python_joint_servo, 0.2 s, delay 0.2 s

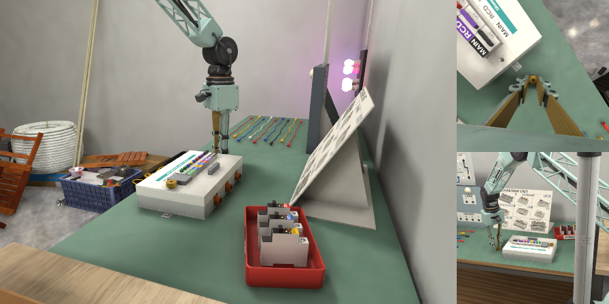R joints -55 63 71 0 46 10, 590 791 880, 0 0 -100, -70 71 0, 23. Torso joints 223. Base. Camera 937 -92 1202, -32 89 -31, 94 34 0
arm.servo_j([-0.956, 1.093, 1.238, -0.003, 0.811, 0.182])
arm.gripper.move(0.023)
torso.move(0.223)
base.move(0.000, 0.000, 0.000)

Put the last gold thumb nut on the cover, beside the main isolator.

arm.servo_j([-0.955, 1.044, 1.245, -0.003, 0.851, 0.177])
arm.gripper.move(0.000)
